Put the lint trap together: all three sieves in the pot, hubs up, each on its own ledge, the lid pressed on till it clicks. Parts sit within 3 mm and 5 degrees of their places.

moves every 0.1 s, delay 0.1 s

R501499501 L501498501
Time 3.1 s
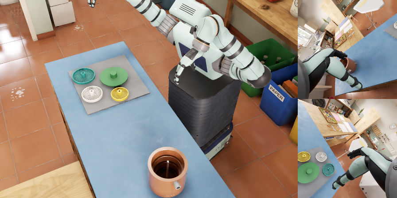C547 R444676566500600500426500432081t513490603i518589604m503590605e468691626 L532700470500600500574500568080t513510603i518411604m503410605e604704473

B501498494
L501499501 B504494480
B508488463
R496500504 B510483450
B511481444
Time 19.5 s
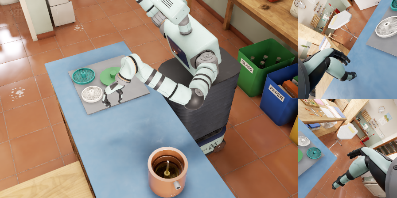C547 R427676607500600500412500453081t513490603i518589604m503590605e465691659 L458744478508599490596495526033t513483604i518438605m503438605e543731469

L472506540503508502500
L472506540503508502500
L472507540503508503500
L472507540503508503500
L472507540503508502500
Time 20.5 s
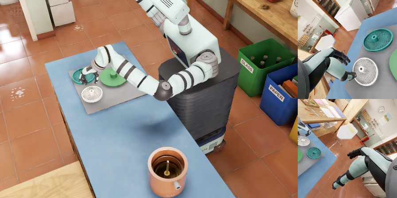C547 R427676607500600500412500453081t513490603i518589604m503590605e465691659 L427756519500600500600500496033t513483604i518438605m503438605e513739488

L499515502
L501508500
L502502500
L502499500
hold
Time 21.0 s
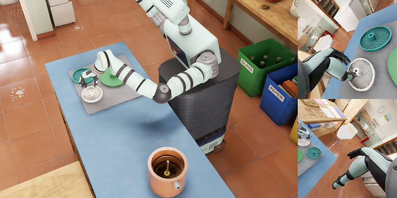C547 R427676607500600500412500453081t513490603i518589604m503590605e465691659 L426763521500600500600500496033t513483604i518438605m503438605e512744489

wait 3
L502498498
L503498498
hold
hold
L501503500
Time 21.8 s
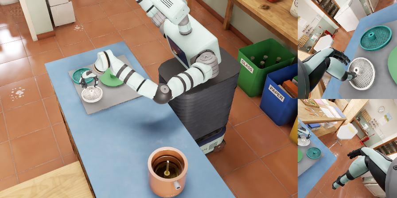C547 R427676607500600500412500453081t513490603i518589604m503590605e465691659 L426763520500600500600500496033t513483604i518438605m503438605e512744488

L501509500
L501515500
L501519500t500497500i500502500m500502500
L502516500t500495500i500504500m500504500
L502511500t500495500
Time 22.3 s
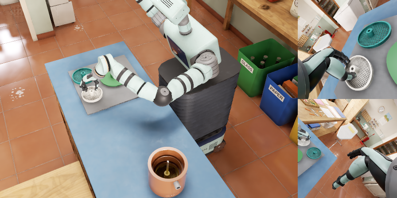C547 R427676607500600500412500453081t513490603i518589604m503590605e465691659 L426769520500600500600500496032t513483604i518438605m503438605e513748488

L501505500t500496500i500504500m500504500
Lt500496500i500504500m500504500
Lm500504500
L502498500t500496500i500504500m500504500
Li500504500m500504500
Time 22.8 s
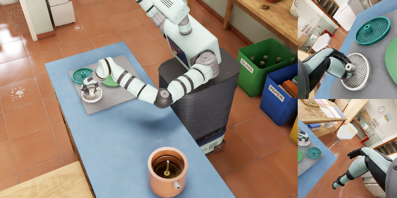C547 R427676607500600500412500453081t513490603i518589604m503590605e465691659 L426773520500600500600500496020t513477604i517444605m503444605e513750487

Lt500499500i500499500m500504500
Lt500501500m500504500
Lt500495499i500503500m501500500
L501497500t501491498i500506499m500500499
L501491500t500492498i500505499
L502484499i500505499m500502499
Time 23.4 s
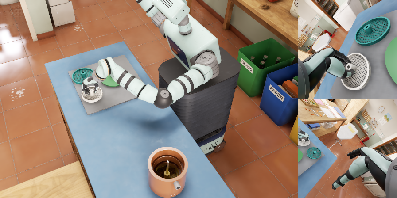C547 R427676607500600500412500453081t513490603i518589604m503590605e465691659 L426773520500600500600500496016t513475604i518446605m504447605e513750487

L506473494t500492498i500506498m500503499
L511465488500499500500t501491498m500504499
L518470479500495500500i499507498
L524479470500490500500t501490497
L528485464500489500500
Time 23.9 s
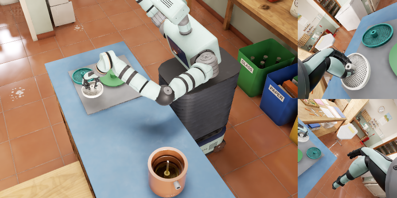C547 R427676607500600500412500453081t513490603i518589604m503590605e465691659 L430760515500600500600500499014t513474604i518447605m503447605e516742484

L531487461500490500500t502488497i500508498
L531487460500490500500t502487496i500509497m501504498
L531486460500489499500
L531487460500489499500t501488496
L531487460500490499500
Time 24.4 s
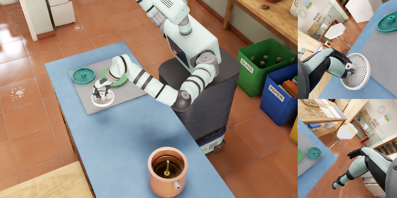C547 R427676607500600500412500453081t513490603i518589604m503590605e465691659 L446752493499600500598501520014t513474604i518447605m503447605e533738472

L531487460500490499500
L531487460500489500500
L531487461500489500500
L531487461500490499500
L531487461500490499500
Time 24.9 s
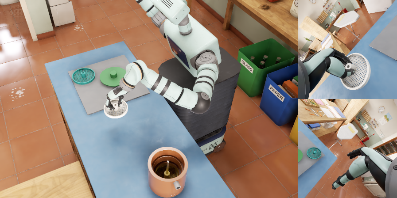C547 R427676607500600500412500453081t513490603i518589604m503590605e465691659 L463746471499600500592501539014t513474604i518447605m503447605e551734466

L530487461500489500500
L530486461499489500500
L531486461499490499500
L531487462500490499500
L530487461500489500500
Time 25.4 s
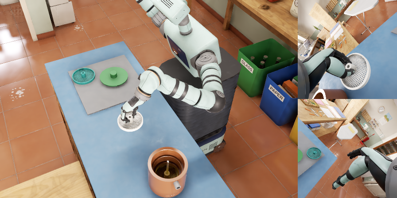C547 R427676607500600500412500453081t513490603i518589604m503590605e465691659 L480739448499600500582500557014t513474604i518447605m503447605e565730464

L530488461499489500500
L531490461499489500500
L531493461499489500500
L531495461499490499500
L531496461499490499500
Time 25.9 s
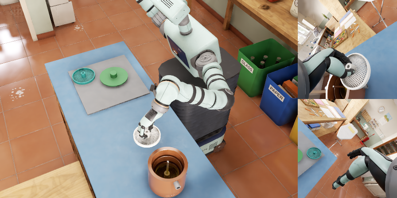C547 R427676607500600500412500453081t513490603i518589604m503590605e465691659 L497735426499600500569500573014t513474604i518447605m503447605e573728465

L530496462499490500500
L527497465499490500500
L524500470499491500500
L515504482499494500500
L506507493
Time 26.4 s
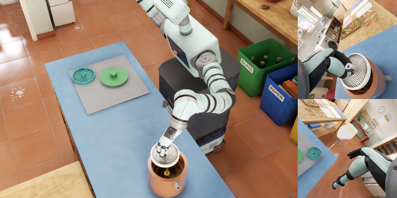C547 R427676607500600500412500453081t513490603i518589604m503590605e465691659 L513734405499600501554500584014t513474604i518447605m503447605e574728465

L502505499
L501501501
hold
hold
L500498502
hold
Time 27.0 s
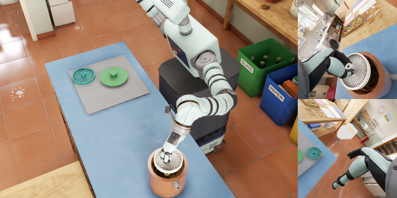C547 R427676607500600500412500453081t513490603i518589604m503590605e465691659 L514737402499600500553501585014t513474604i518447605m503447605e576729465

L500498503
L499498504
hold
hold
hold
L502500502500500501500
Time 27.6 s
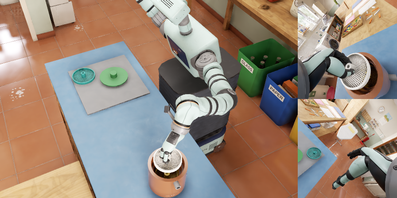C547 R427676607500600500412500453081t513490603i518589604m503590605e465691659 L514737403499600500553501585014t513474604i518447605m503447605e576729465

L502503502501500502500
L502505502
L502508502
L501512501
L500517501
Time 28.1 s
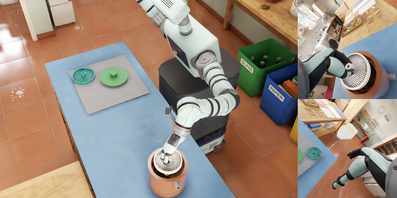C547 R427676607500600500412500453081t513490603i518589604m503590605e465691659 L514740403498600501553501585014t513474604i518447605m503447605e579729465

L501524502
L501528502
L501526501
L501522501
L500515502
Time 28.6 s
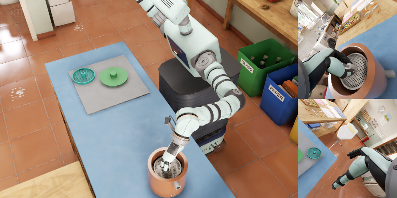C547 R427676607500600500412500453081t513490603i518589604m503590605e465691659 L514755403498600501553501585014t513474604i518447605m503447605e585731466

L500508502t502490497i499506498m500503499
L501503502t501497499i500502499m500501499
Lt500501500i500499500m500499500
Li500499500m500499500
Lt500502500i500499500m500498500
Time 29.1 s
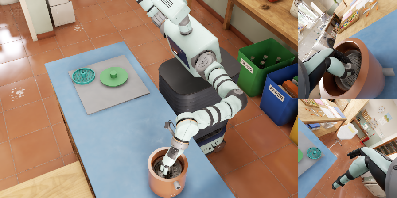C547 R427676607500600500412500453081t513490603i518589604m503590605e465691659 L514760403498600501553501585017t513475604i519445605m503446605e587731466

Lt500503500i500498500m500497500
Lt500506500i500496500m500495500
Lt500505500i500496500
Li499497500
hold
hold
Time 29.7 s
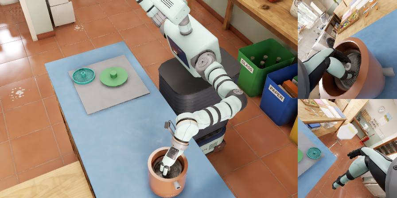C547 R427676607500600500412500453081t513490603i518589604m503590605e465691659 L514760403498600501553501585027t513481604i518441605m503441605e587731466

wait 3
L501498501
hold
L501498501
hold
hold
L501491501
L501482501
L500471502
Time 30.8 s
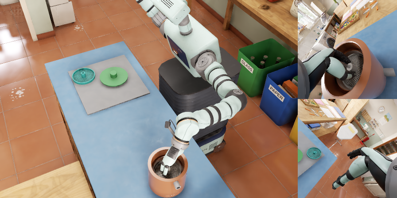C547 R427676607500600500412500453081t513490603i518589604m503590605e465691659 L515758403498600501553500585028t513481604i518440605m503441605e586731466

L500462502
L500458502
L499458505500501500500t500503500i500498500m500497500
L491466515500503500500
L482475527499506500500t500502500i500498500
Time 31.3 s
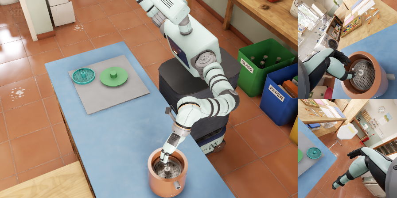C547 R427676607500600500412500453081t513490603i518589604m503590605e465691659 L514738405497600502554500584030t513482604i518439605m503439605e578730465

L476487537499509500500
L473496542500510500500e497498500
L472501543500508500500
L472502543500508500500
L472503542501510500500
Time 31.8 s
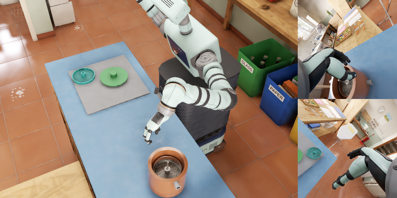C547 R427676607500600500412500453081t513490603i518589604m503590605e465691659 L499734425498600500566501575033t513483604i518438605m503438605e576728465

L472504541501512500500
L473505542500512500500
L473505543500511500500
L472505543501511500500
L472505543501511500500
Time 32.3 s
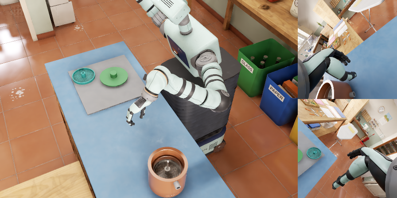C547 R427676607500600500412500453081t513490603i518589604m503590605e465691659 L485737446498600500579501561033t513483604i518438605m503438605e569730465

L472505543501510500500
L472505542500510500500
L472505542500511501500
L473505543500511501500
L473504543500510500500
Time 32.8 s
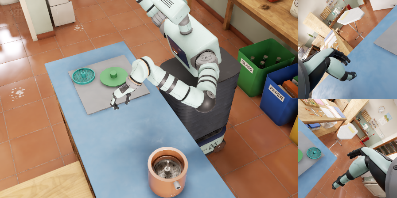C547 R427676607500600500412500453081t513490603i518589604m503590605e465691659 L467741471499600500591501542033t513483604i518438605m503438605e555732466

L472504542501510500500
L472505542501510500500
L473505543500510501500
L473505543500511501500
L473505542500511500500
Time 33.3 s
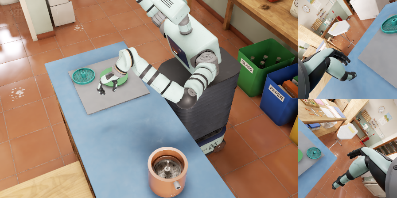C547 R427676607500600500412500453081t513490603i518589604m503590605e465691659 L451744495499600501597501523033t513483604i518438605m503438605e536733471

L473505542500510500500
L473505542500510501500
L473505542500510501500
L473504542500510501500
L473505542500510501500
